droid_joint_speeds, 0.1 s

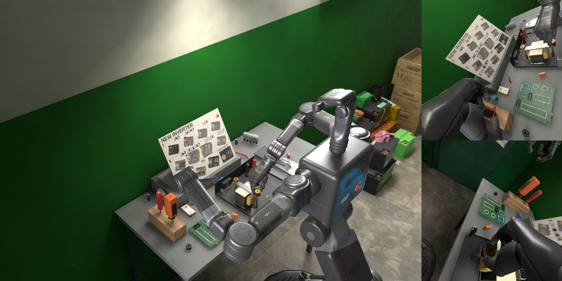R joints 83 23 -101 121 59 -49 31, 298 72 118, 0 0 -100, 23 97 0, 10, tips 14 30 124, 15 65 125, 7 45 63, -10 42 56, -22 41 51. L joints 77 97 -66 108 113 -68 -31, 358 430 273, 0 0 -100, -75 66 0, 20, tips 17 -22 107, 17 -72 108, 6 -43 74, -10 -40 66, -21 -39 59. Torso joints 362. Base. Camera -527 1189 1375, 58 -57 -57, -70 -71 -1

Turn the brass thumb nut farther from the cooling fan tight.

[-0.41, -0.36, 0.23, 0.30, -1.10, -1.63, 2.14, 1.00, 0.000, 0.000, 0.000, 0.000, 0.000, 0.000, 0.000, 0.000, 0.000, 0.000, 0.000, 0.000, 0.000, 0.000, 0.000, 0.00, 0.00, 0.00, -0.01, 0.00, 0.00, -0.01, 0.78, 0.000, 0.000, 0.000, 0.000, 0.000, 0.000, 0.000, 0.000, 0.000, 0.000, 0.000, 0.000, 0.000, 0.000, 0.000, 0.000, 0.000, 0.000, 0.00]
